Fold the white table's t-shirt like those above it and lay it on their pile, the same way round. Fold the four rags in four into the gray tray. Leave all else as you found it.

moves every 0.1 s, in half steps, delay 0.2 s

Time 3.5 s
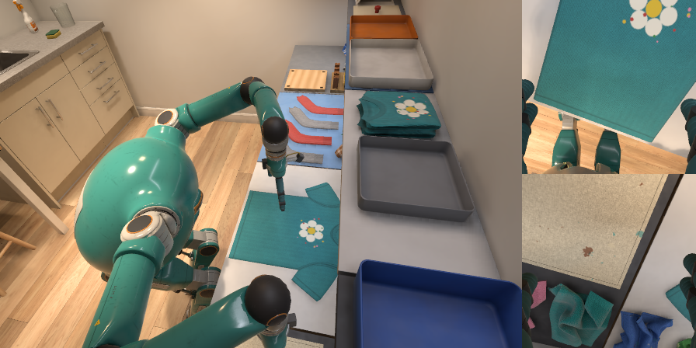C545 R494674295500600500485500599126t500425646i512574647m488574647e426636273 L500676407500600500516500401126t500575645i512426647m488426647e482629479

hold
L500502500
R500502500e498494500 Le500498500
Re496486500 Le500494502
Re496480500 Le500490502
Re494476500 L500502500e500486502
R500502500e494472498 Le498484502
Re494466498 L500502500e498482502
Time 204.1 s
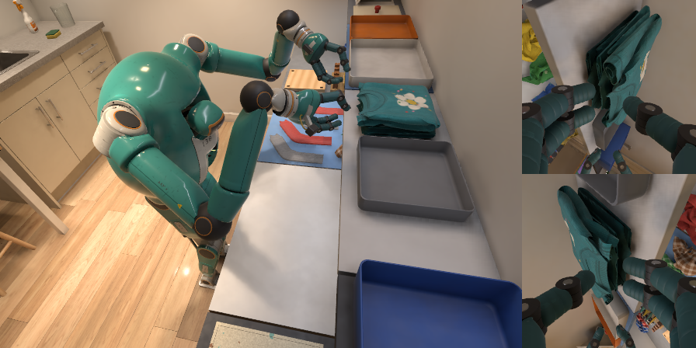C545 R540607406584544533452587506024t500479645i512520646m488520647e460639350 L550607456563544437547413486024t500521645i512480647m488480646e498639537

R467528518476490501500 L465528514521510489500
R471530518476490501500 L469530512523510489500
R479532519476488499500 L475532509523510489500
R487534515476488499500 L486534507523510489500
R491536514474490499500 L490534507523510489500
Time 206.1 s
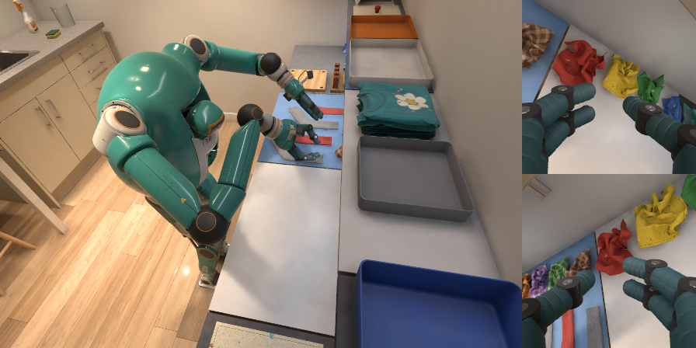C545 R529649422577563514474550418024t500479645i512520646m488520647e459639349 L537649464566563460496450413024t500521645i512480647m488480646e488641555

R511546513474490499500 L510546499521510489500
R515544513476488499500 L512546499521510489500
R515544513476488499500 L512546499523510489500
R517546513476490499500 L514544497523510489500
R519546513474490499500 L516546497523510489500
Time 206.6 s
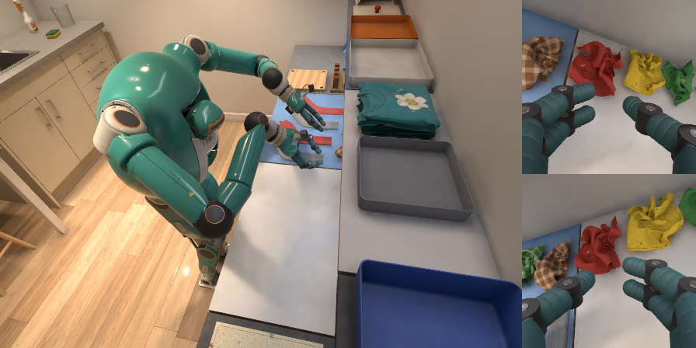C545 R532662426577564507484530406024t500479645i512520646m488520647e462640353 L540662464569564467483470406024t500521645i512480647m488480646e487643554

R521546513474490499500 L518546497523508489500
R523546513476490499500 L518546497523510489500
R523542511478490499500 L518542495521510491500
R520538509480490499500e515490519 L518538495517508491500e511490491
R514528509486492499500e515482513 L512528495512506493500e524462495
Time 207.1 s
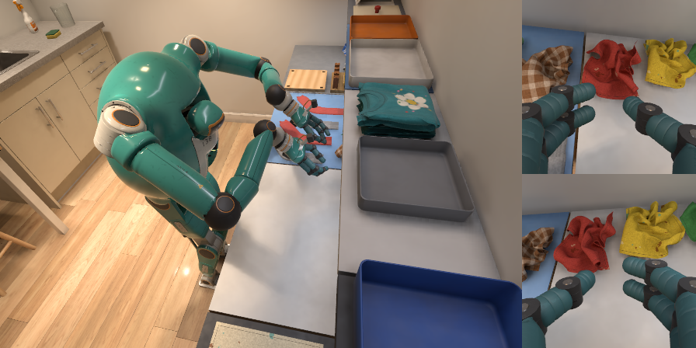C545 R538673429577563500492509401024t500479645i512520646m488520647e465640358 L544673463572564474473491404024t500521645i512480647m488480646e488644552

R512518505490496499500e513482511 L510518501508504496500e530444498
R506510502 L506510502504502498500e520460499
L502504502502500500500
hold
hold
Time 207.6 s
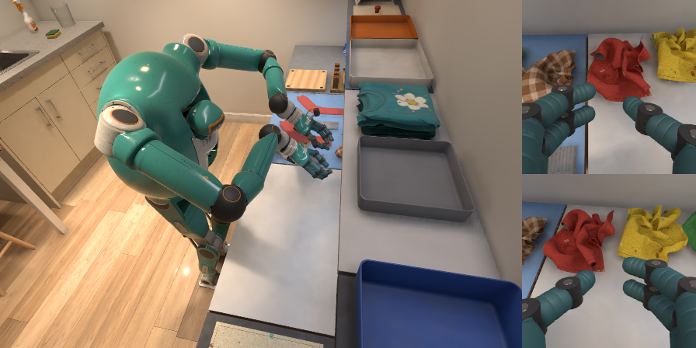C545 R541679431578563497497499400024t500479645i512520646m488520647e469637362 L547679463574562476469500405024t500521645i512480647m488480646e493636550

hold
hold
R498514500500500502500 L498512500500500502500
R496538500500500504500e514520495 L496536500500500504500e524498499
R496556502502500504500e533534490 L494556500502500504500e554478493
R498560500e541542486 L496562500e577450480
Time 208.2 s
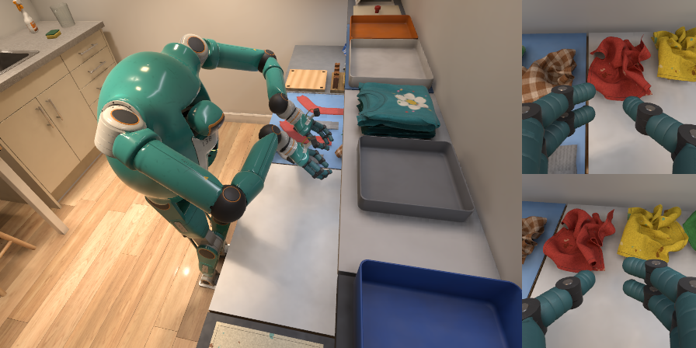C545 R540680431577563497497499400024t500479645i512520646m488520647e468638362 L547679463574563476469500405024t500521645i512480647m488480646e493636550

R506534500e541530488 L504538496e582412461
R504524500e535526492 L504524500498500498500e569412452
R502512500498500496500e533528492 L504510502e546442465
R504494498e522512493 L506492502500498498500e523466479
R504488500 L504488500e509482490
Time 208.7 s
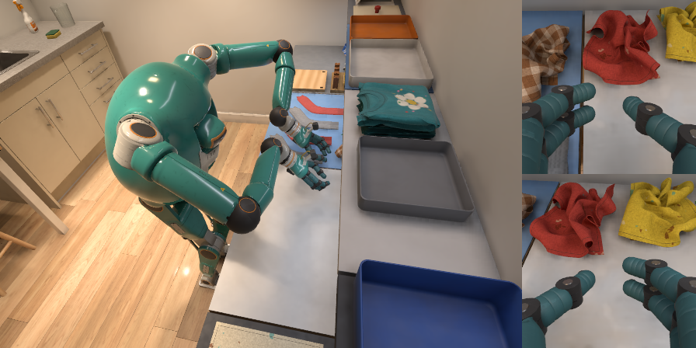C545 R540694431576565498497500400024t500479645i512520646m488520647e477647359 L546694462573564476469500405024t500521645i512480647m488480646e511622543

R504488502500500498500 L502490498500500498500e500488496
R498506500 L498506500
hold
hold
R496502494500498500500 L504502496
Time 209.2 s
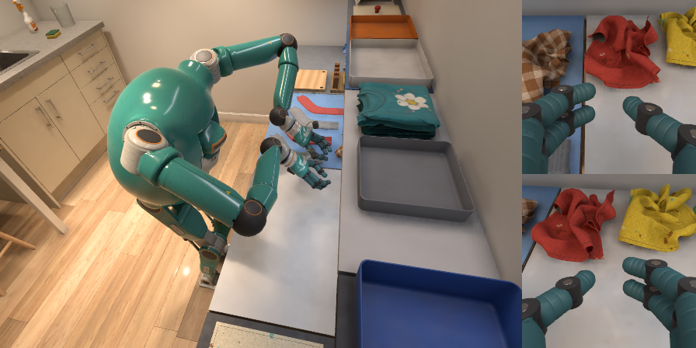C545 R541692431578563497497499400024t500479645i512520646m488520647e480649359 L547692463574563477470500405024t500521645i512480647m488480646e514617540

R491502487500496502500 L511502491500502500500
R485500477500494504500 L519500485500504500500
R482498469500492504500 L525500481500504500500
R478498463500490504500 L531502476500504500500
R474498458500488504500 L536502472500506500500
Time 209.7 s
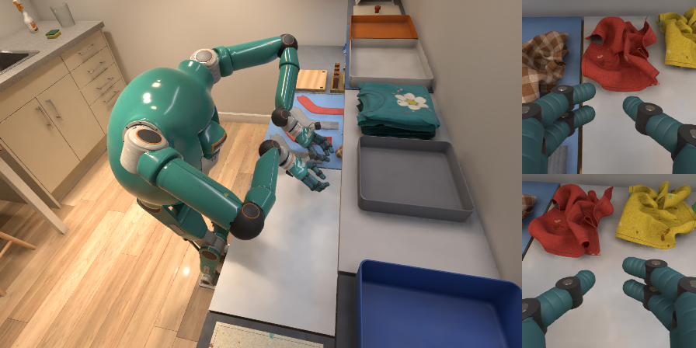C545 R539692428577564499499499400024t500479645i512520646m488520647e479648355 L549692461574563476468500405024t500521645i512480647m488480646e514617539

R472498456500488506500 L538500470500506500500
R472498458500488506500 L536500472500506500500
R472496458498488506500 L538502470500506500500e507496476
R472494458498488506500 L538502472500506500500e507494474
R472496458500488506500 L536502470500506500500
